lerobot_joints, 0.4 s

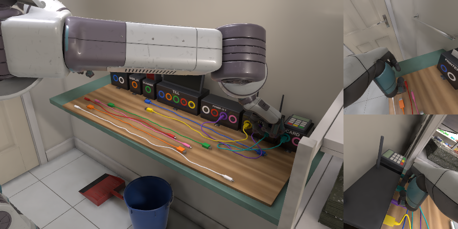R joints 94 47 -117 79 -126 77 -43, 759 -491 58, 14 -3 -99, 5 -100 4, 2, tips 20 42 133, 28 73 136, 9 56 78. L joints 109 50 -128 122 -123 96 -2, 558 330 149, 28 4 -96, 9 -100 -2, 11, tips 24 -36 133, 26 -81 135, 8 -54 93. Torso joints 557. Base. Camera -224 -839 730, 66 55 -51, 64 -77 0
{"right_j1.pos": 94.0, "right_j2.pos": 46.8, "right_j3.pos": -117.4, "right_j4.pos": 78.6, "right_j5.pos": -126.0, "right_j6.pos": 77.1, "right_j7.pos": -43.0, "right_grip.pos": 1, "right_thumb_x.pos": 19.8, "right_thumb_y.pos": 42.4, "right_thumb_z.pos": 132.6, "right_index_x.pos": 27.7, "right_index_y.pos": 72.6, "right_index_z.pos": 135.9, "right_middle_x.pos": 8.9, "right_middle_y.pos": 56.2, "right_middle_z.pos": 78.1, "left_j1.pos": 108.6, "left_j2.pos": 49.6, "left_j3.pos": -128.5, "left_j4.pos": 121.7, "left_j5.pos": -122.6, "left_j6.pos": 96.3, "left_j7.pos": -1.8, "left_grip.pos": 9, "left_thumb_x.pos": 24.1, "left_thumb_y.pos": -35.9, "left_thumb_z.pos": 133.3, "left_index_x.pos": 26.4, "left_index_y.pos": -80.6, "left_index_z.pos": 135.2, "left_middle_x.pos": 8.4, "left_middle_y.pos": -54.5, "left_middle_z.pos": 92.7, "t1.pos": 557.3, "forward.pos": 0.0, "left.pos": 0.0, "turn_left.pos": 0.0}

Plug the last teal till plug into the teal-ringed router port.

{"right_j1.pos": 93.9, "right_j2.pos": 46.8, "right_j3.pos": -117.4, "right_j4.pos": 78.8, "right_j5.pos": -125.9, "right_j6.pos": 77.1, "right_j7.pos": -43.2, "right_grip.pos": 0, "right_thumb_x.pos": 19.5, "right_thumb_y.pos": 41.9, "right_thumb_z.pos": 132.7, "right_index_x.pos": 27.8, "right_index_y.pos": 72.6, "right_index_z.pos": 135.9, "right_middle_x.pos": 9.0, "right_middle_y.pos": 55.6, "right_middle_z.pos": 78.4, "left_j1.pos": 108.6, "left_j2.pos": 49.7, "left_j3.pos": -128.5, "left_j4.pos": 121.7, "left_j5.pos": -122.6, "left_j6.pos": 96.2, "left_j7.pos": -1.8, "left_grip.pos": 9, "left_thumb_x.pos": 24.3, "left_thumb_y.pos": -36.4, "left_thumb_z.pos": 132.5, "left_index_x.pos": 26.4, "left_index_y.pos": -80.7, "left_index_z.pos": 135.3, "left_middle_x.pos": 8.4, "left_middle_y.pos": -54.5, "left_middle_z.pos": 92.8, "t1.pos": 557.1, "forward.pos": -0.2, "left.pos": 0.0, "turn_left.pos": 0.0}
